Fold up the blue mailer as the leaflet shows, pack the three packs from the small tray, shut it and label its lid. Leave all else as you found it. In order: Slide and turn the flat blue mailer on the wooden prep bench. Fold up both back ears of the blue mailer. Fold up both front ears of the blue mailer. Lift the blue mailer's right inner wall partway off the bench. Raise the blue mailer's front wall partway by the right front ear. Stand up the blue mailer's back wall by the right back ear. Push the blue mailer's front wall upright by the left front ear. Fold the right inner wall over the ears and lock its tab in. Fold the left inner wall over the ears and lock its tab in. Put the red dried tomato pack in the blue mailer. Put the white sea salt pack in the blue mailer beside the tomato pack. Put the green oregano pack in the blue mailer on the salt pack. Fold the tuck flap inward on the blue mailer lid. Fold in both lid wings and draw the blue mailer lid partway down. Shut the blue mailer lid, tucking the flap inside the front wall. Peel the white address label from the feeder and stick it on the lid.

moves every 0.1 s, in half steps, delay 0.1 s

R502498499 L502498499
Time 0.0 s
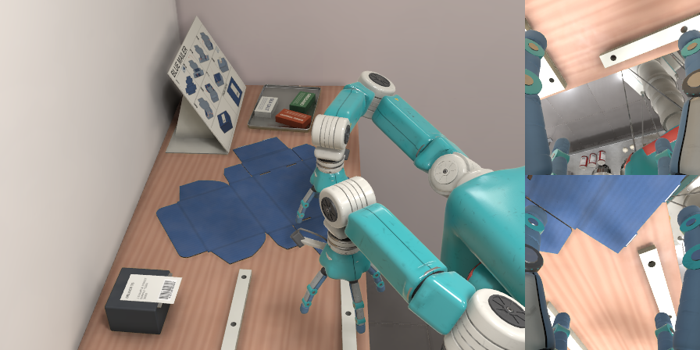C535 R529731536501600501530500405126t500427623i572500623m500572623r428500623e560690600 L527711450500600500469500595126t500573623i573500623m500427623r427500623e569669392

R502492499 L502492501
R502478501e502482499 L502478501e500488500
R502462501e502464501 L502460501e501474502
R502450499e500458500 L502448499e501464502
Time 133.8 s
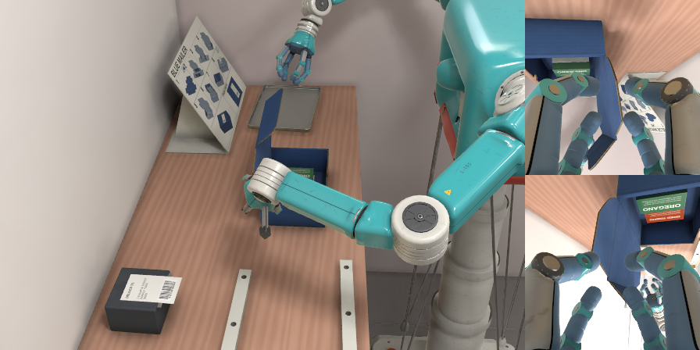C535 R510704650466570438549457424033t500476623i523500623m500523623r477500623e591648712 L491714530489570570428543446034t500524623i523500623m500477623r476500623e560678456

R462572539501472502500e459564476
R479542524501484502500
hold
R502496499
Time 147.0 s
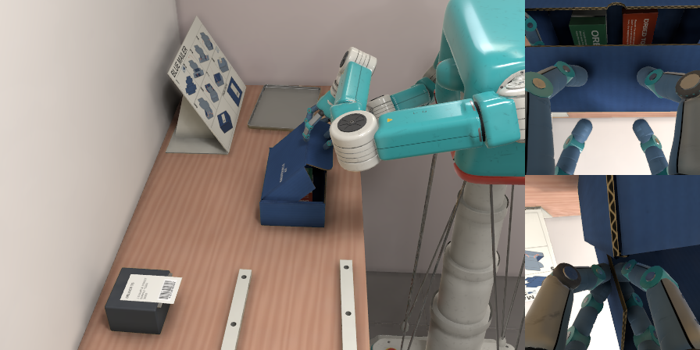C535 R524734618407531481489426433006t500490623i509500624m500509624r490500623e626724678 L526713590458591505555530422060t500536623i537500623m500463623r463500623e540670516

Rt500496500i503500499m500503499r496500500 Li501500500
Rt500494500i507500499m500507499r494500500 Lt500501501
Ri507500499m500507499r496500500 Li500500501
Rt500499500i503500500m500504499r499500500
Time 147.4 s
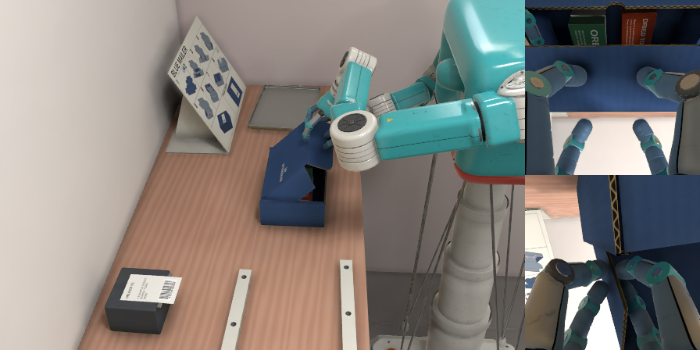C535 R524734619407531481489426433015t500485623i514500623m500514623r485500623e626723679 L527713590458591505555530422059t500536623i537500623m500463623r463500623e540670516

R523496500499500496500t500493500i509500500m500509500r492500500
R558494501497498490500t500484501i516500501m500516501r484500501
R574492508498498484500t500477501i523500501m500522501r476500501 Lt500501500
R564488516499498480500t500474500i526500500m500530500r473500500 Li499500500
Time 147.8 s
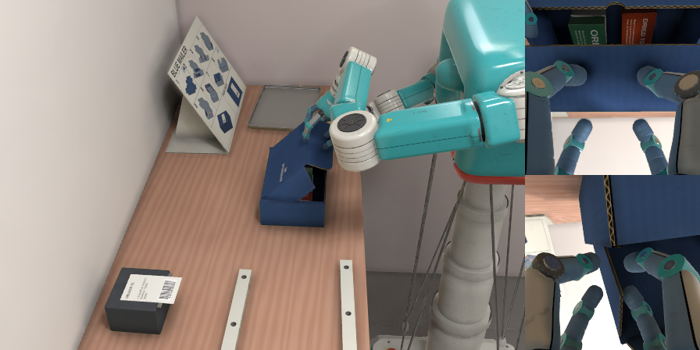C535 R534734620410538480484427434045t500469624i530500623m500528623r471500624e632721683 L527713590458591505555530422060t500536623i537500623m500463623r463500623e540670516

R537488532499502473500t500474499i527500499m500535498r472500499
R513488548498504468500i520500499m500521499 Lt500501500
R498484554500502467500m500514499
R491484552504498468500t500497500m500505500
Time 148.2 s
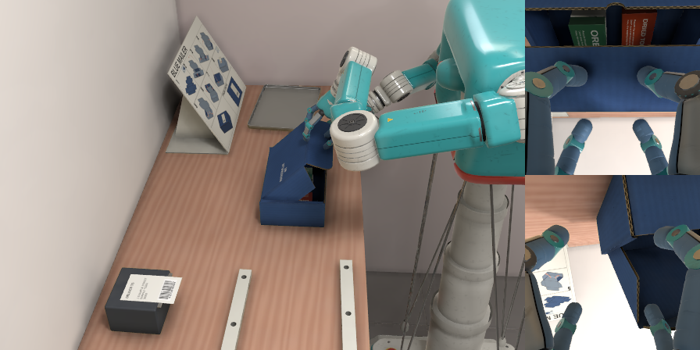C535 R539732627418554480470430435098t500445623i554500623m500556623r446500623e630716690 L527713590458591505555530422060t500537623i537500623m500463623r463500623e540670516

R480486544508490473500m500500501 Lt500501500
R469488539511482481500m500498500
R460488535515476486500
R454488530517472487500
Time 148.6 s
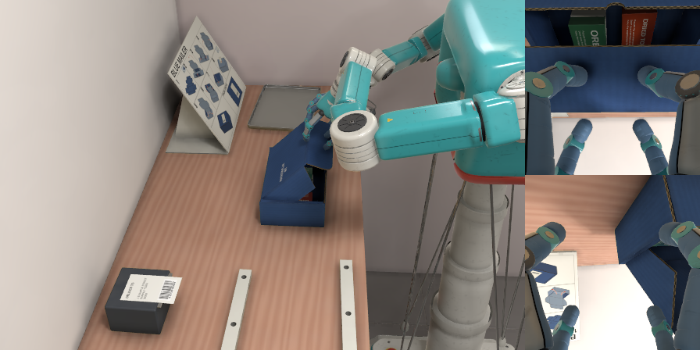C535 R533730638432570477466443425101t500443623i557500623m500557623r443500623e615700704 L527713590458591505555530422061t500537623i537500623m500463623r463500623e540670516

R453490527518470489500
R451490525518470491500
R450490521518470491500
R449490517518470489500
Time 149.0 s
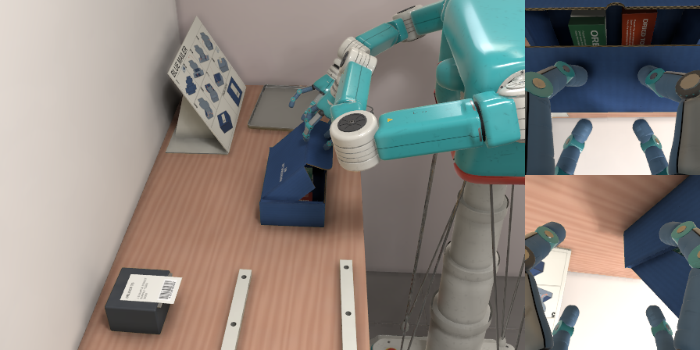C535 R522729643443578474481457412100t500443623i557500623m500557623r443500623e603687708 L527713590458591505555530422061t500537623i537500623m500463623r463500623e540670516

R449492511520470489500
R448494507520470491500
R445494502520470489500
R443496496520470489500
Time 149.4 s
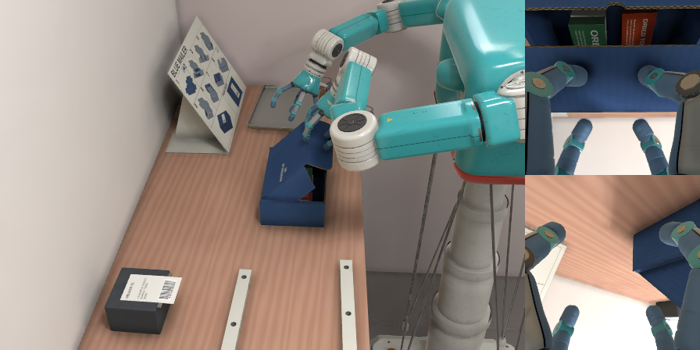C535 R512728645454585474497469405100t500443623i557500623m500557623r443500623e593682706 L527713590458591505555530422061t500537623i537500623m500463623r463500623e540670516

R442498490522470488500 Lt500499500
R443498488522472490500
R441498486522472490500
R441500486522472490500
